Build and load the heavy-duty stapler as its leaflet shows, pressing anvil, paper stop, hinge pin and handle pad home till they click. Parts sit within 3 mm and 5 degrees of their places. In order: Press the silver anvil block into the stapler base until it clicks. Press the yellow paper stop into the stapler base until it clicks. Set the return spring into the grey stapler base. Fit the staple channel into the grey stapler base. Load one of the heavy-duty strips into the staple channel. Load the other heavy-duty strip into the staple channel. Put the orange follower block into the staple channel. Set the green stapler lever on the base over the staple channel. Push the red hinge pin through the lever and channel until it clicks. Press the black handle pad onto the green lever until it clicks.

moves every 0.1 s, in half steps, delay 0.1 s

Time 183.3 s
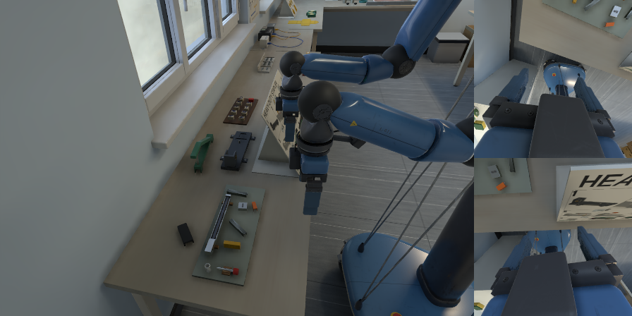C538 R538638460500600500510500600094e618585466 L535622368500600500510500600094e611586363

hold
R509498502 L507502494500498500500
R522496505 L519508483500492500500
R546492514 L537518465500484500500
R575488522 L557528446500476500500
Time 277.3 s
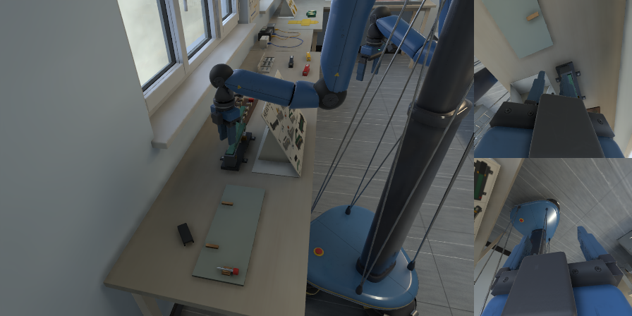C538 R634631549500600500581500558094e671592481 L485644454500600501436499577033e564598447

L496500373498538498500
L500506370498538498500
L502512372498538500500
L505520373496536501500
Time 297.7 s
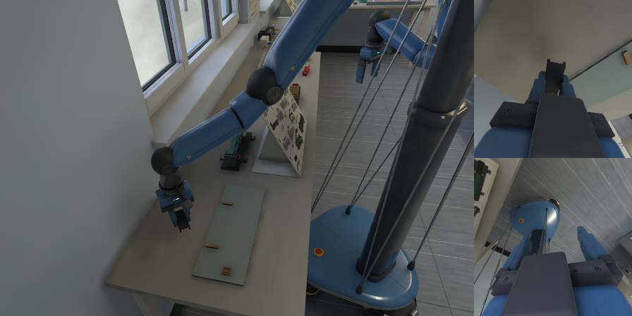C538 R634634549500600500581500558094e671594481 L449674398500600500591500541031e515580425

hold
hold
L505492515500502500500
L512484532500504500500
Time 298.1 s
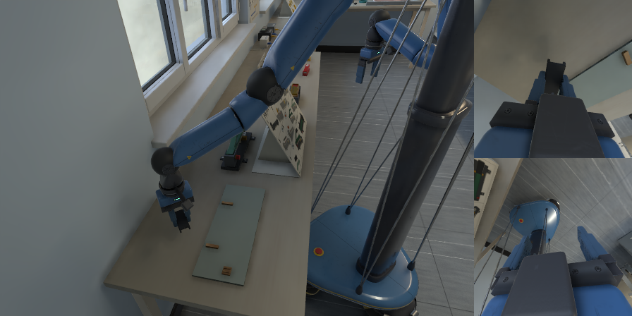C538 R634634549500600500581500558094e671594481 L449674399500600500591500541031e517582426

L520470559500508500500
L528458580500512500500
L537452597502514500500
L538448605502514500500
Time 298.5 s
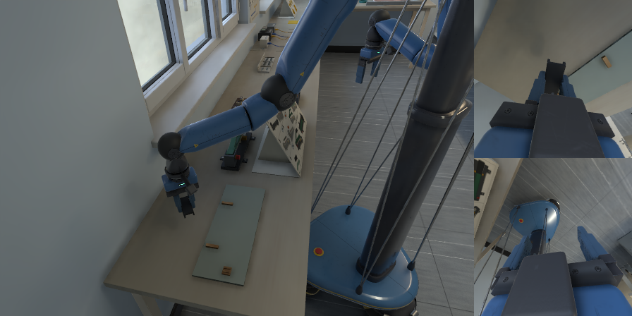C538 R634634549500600500581500558094e671594481 L454667413499600499594501534031e531592436

L539448607502516498500
L536448605502516498500
L537450607502514500500
L539454609502514500500
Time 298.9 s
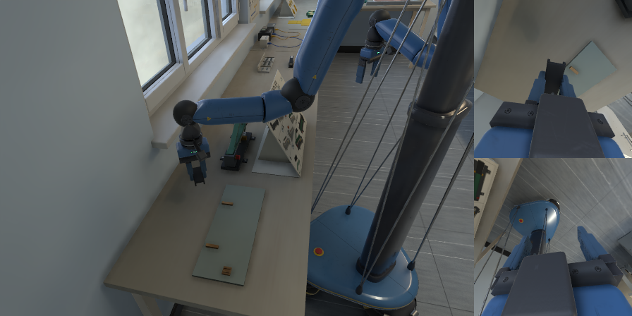C538 R634634549500600500581500558094e671594481 L463655436499600500597501523031e544597445

L540458613502516498500
L540462615502516498500
L540470615502516500500
L540478617502518500500
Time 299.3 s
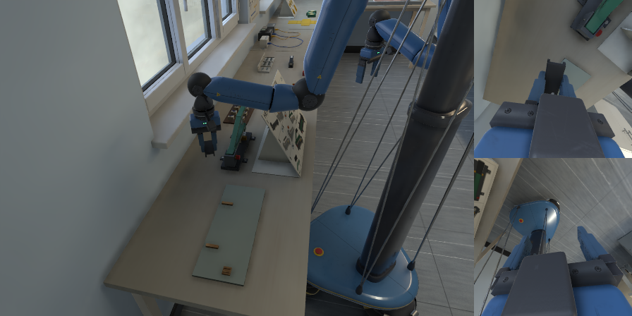C538 R634634549500600500581500558094e671594481 L472646461500600500599500512031e551598450

L541484619502518498500
L541490619502516498500
L541498619502516500500
L541504619502516500500
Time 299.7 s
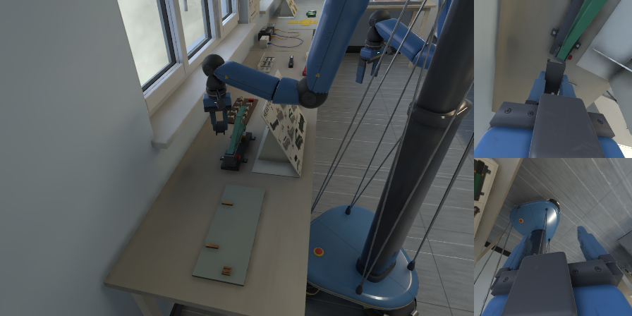C538 R634634549500600500581500558094e671594481 L481643487500600500600500499031e552598454

L541508621502516500500
L541512619502518500500
L540512617502518500500
L538512613502516500500
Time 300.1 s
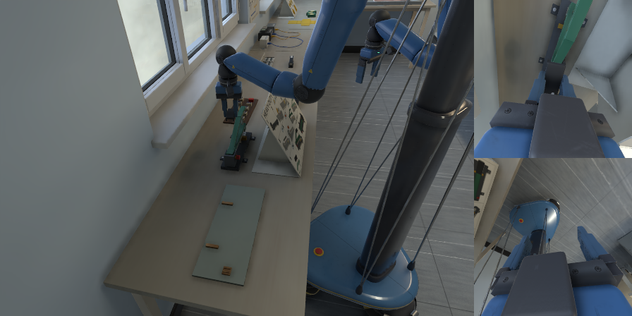C538 R634634549500600500581500558094e671594481 L490646512500600500599500486031e551597462

L533512600502512500500
L528510582502510500500
L520512557502508500500
L510514535502506500500
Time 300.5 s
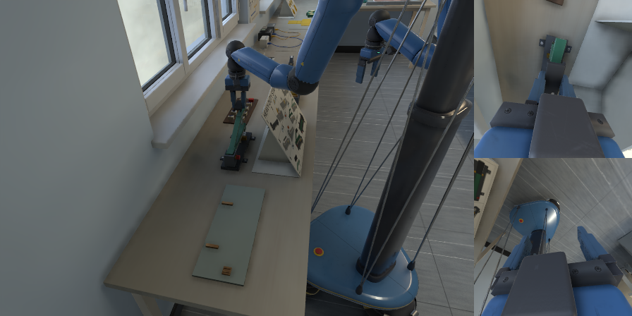C538 R634634549500600500581500558094e671594481 L497648532500600500597500477031e548594471

L505512515
L501508506
L500504502500500500500
L500500500
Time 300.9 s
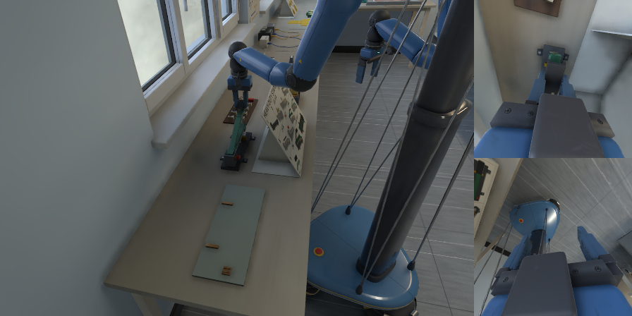C538 R634634549500600500581500558094e671594481 L498651535500600501597500475031e548594472

hold
hold
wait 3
L500506500
L500512502
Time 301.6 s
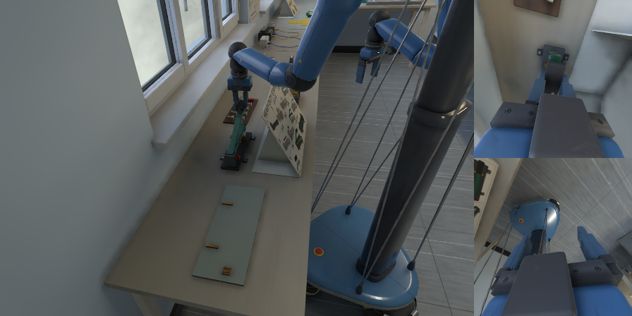C538 R634634549500600500581500558094e671594481 L498651535500600501597500475031e548594472

L500514502
L498514500
L500516500
L500518500
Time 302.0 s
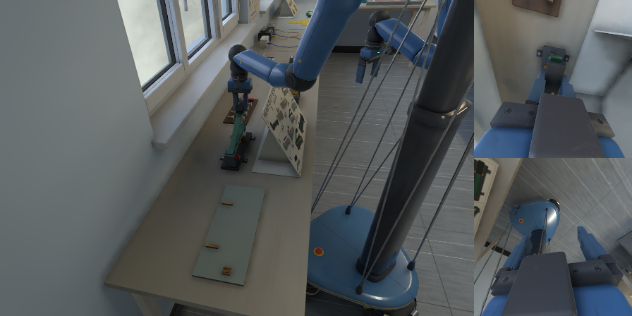C538 R634634549500600500581500558094e671594481 L498654536500600501597500475031e548594472

L500518500
L500520500
L502522498
L502526498
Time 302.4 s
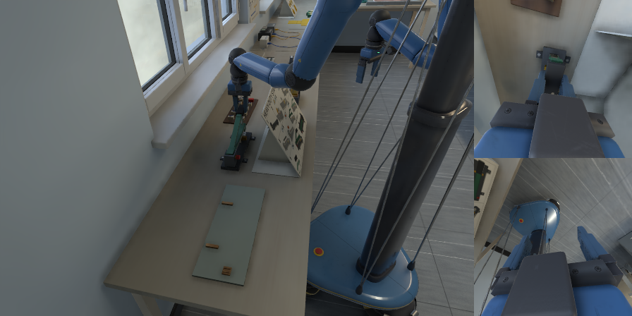C538 R635634549500600500581500558094e671594481 L498657536500600501597501475031e547593473

L502528498
hold
L500516498
L502506498
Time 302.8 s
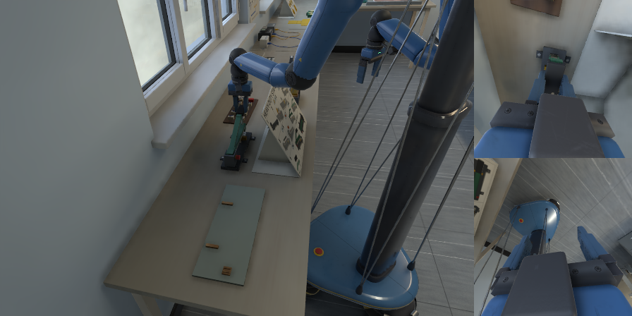C538 R635634549500600500581500558094e671594481 L498657536500600500597500475031e547593473

L502498498
L500492498
L500490500
hold
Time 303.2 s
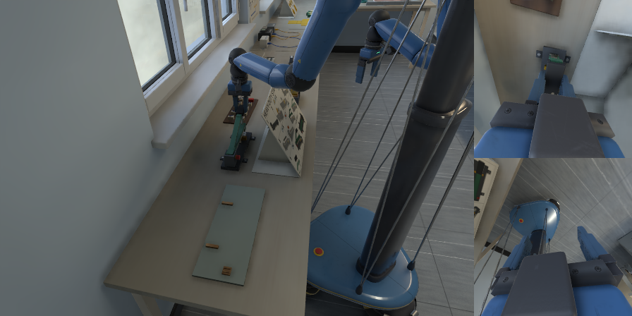C538 R634634550500600500581500558094e671595481 L498656536500600501597500475031e548594472

hold
hold
hold
L500502500
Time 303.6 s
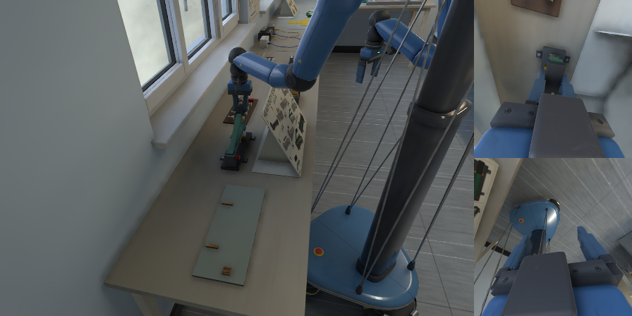C538 R634634549500600500581500558094e671594481 L498656536500600501597500475031e548594472

L500504500
L502502500
hold
hold
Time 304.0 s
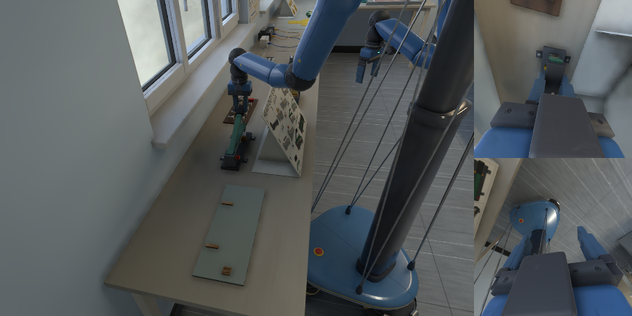C538 R634634549500600500581500558094e671594481 L498657536500600500597500475031e548594473

hold
L500500500502500500510
L500500500502500500509
hold
hold
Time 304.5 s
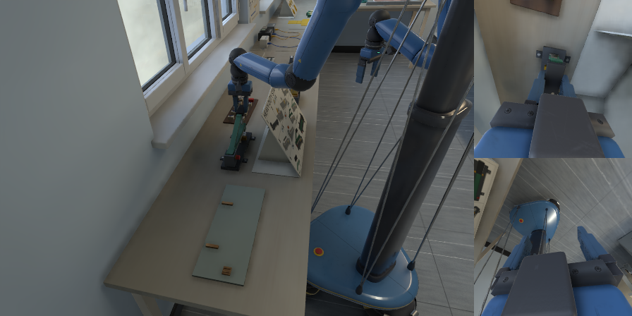C538 R634634549500600500581500558094e671594481 L498657536500600501597500475041e548594473

hold
hold
hold
hold
L500486500500500500530
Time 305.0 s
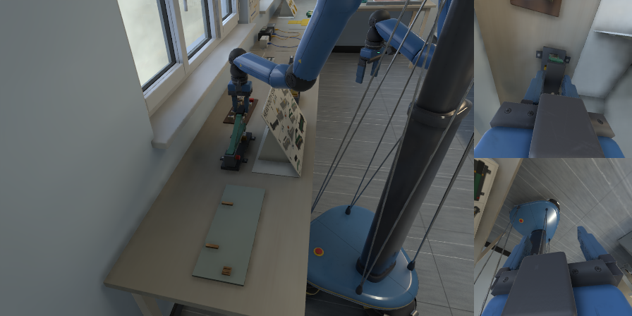C538 R634634549500600500581500558094e671594481 L498657536500600501597500475040e548594472

L502472498
L510454486
L520440474
L526436465
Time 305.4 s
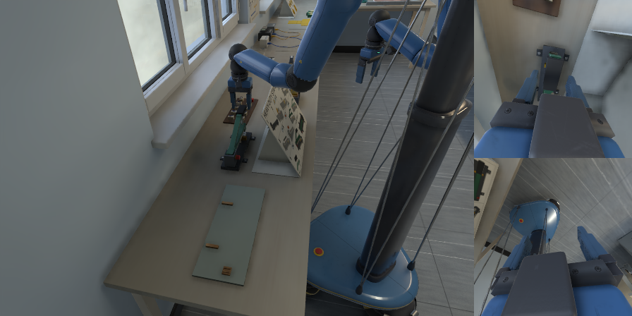C538 R634634549500600500581500558094e671594481 L500649534500600501597500475070e550595470

L530440462
L528450465
L524464472498500498500
L517476481
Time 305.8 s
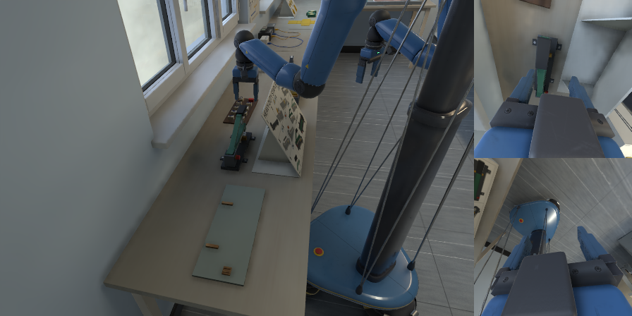C538 R635634549500600500581500558094e671594481 L506637526500600502597501475070e554597464

L510486488
hold
L502498498
hold
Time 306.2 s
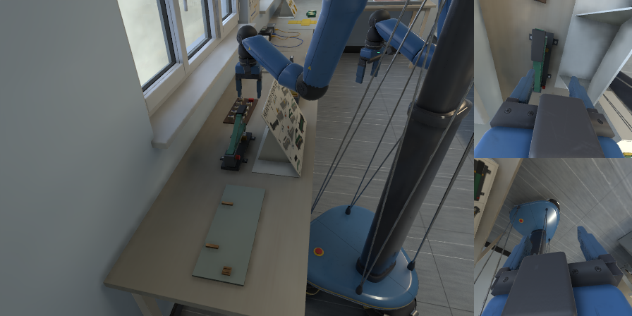C538 R634634549500600500581500558094e671594481 L507634524500600501597500475070e555598463

hold
hold
hold
hold
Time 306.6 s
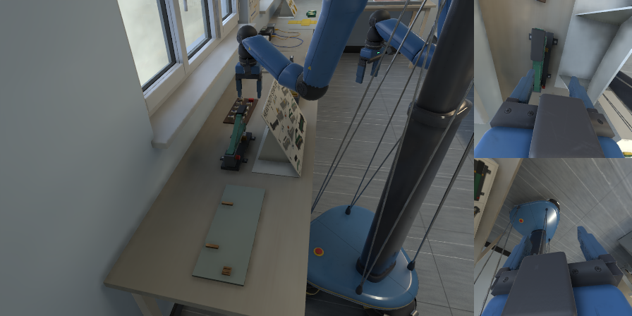C538 R634634549500600500581500558094e671594481 L508634524500600501597500475070e555598463

hold
hold
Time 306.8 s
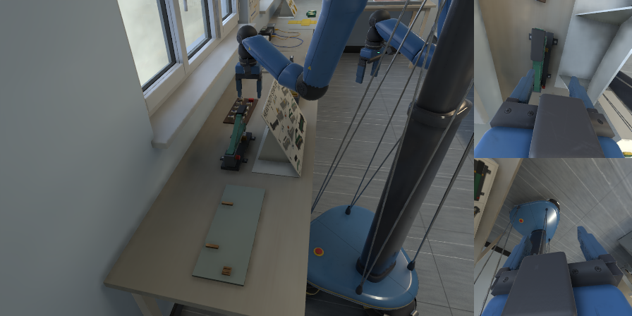C538 R634634549500600500581500558094e671594481 L508634524500600501597500475070e555598463

hold
hold
hold
hold
L500500500
done
